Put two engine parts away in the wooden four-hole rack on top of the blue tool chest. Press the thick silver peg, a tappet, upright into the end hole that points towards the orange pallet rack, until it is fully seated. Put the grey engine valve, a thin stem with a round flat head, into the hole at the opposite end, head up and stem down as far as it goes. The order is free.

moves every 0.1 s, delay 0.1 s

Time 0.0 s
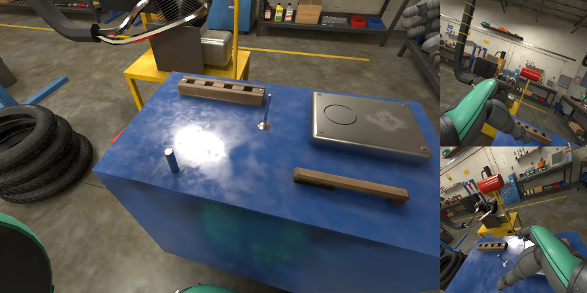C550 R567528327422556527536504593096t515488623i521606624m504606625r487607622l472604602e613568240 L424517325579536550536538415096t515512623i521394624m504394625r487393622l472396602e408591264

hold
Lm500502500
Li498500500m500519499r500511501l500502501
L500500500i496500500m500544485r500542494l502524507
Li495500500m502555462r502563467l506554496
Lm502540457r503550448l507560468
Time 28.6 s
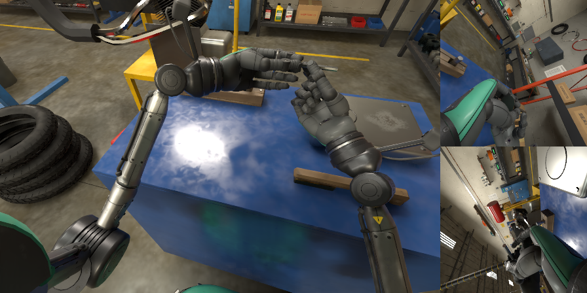C550 R539549338448430549515549586017t515524624i515569625m506544570r490541562l478540556e563606216 L532547339596493472471474408000t515464623i522451624m504450623r487452622l472450610e441599275

R503503497r500500502 L495498501501500502500
R507509493m500500502r500500502e522497489 L487495504501500504500
R513514491499500497500m500500502r500500502l501500501 L479495509502500508500
R519514492498501493500m500500502 L476497516504500512500
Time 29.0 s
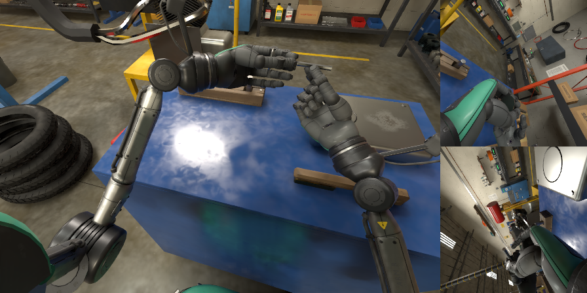C550 R541551336448430549515549586014t515526624i515568626m507543572r490541564l478540558e567605214 L529546340596497472472474408000t515464623i522451624m504450623r487452622l472450610e439598276

R523510495496502489500m500500502r500499501 L475500522505500515500
R522505500495502487500r500499501l500499501 L474501526505500517500t502489497i498508497m501503499
R520501503495502485500 L474502527506500519500
R519499505496502485500 L475502528506500519500
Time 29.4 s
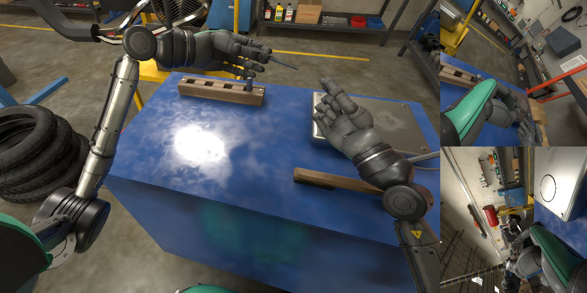C550 R549555335439442554525551582014t515526624i515568626m507543574r490540566l479539559e577602210 L518548349594519472478474406000t515464623i521450624m504450623r487452622l472450610e431591285

R518499505496502485500 L476503528506500519500i499507497m500502498
R518499505495502485500 L477503527506500519500
R518498505495502485500 L477503527506500519500
R518497506495503485500 L477504527506500519500
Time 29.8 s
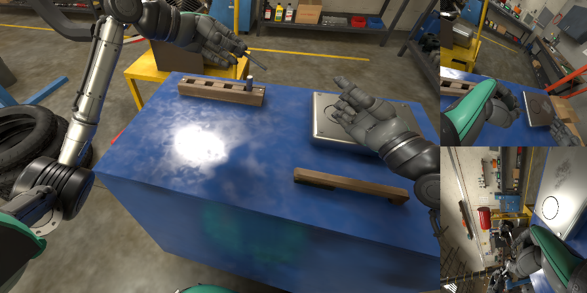C550 R558559336431460560540549578014t515526624i515568626m507543574r490540566l478539560e584603211 L510553361584546473482477404000t515464623i521450624m504450623r487452622l472450610e427583297

R517497506495503485500 L477504527506500519500
R516497506495502485500 L478504527506499519500
R516497506495502485500 L479504527506499518500
R517497506495502485500 L479505528506500518500
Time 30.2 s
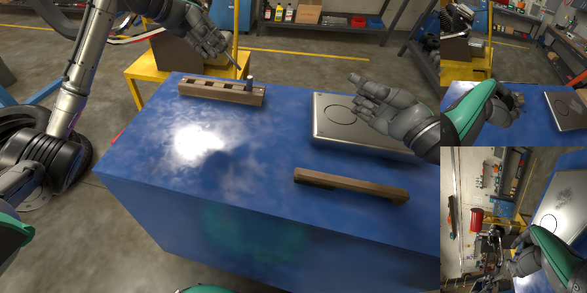C550 R563555340425480564551544574014t515526624i515568626m507543574r490540566l478539560e592596216 L497553372569569479490481402000t515464623i521450624m504450623r487452622l472450610e423569302

R516497506495502485500 L478506528506500519500t501490497
R516497506495502485500e521483508 L478506527506500519500
R516498506495502485500e522481507 L478507527506499519500
R516497506495503485500e520481508 L478508528506499519500
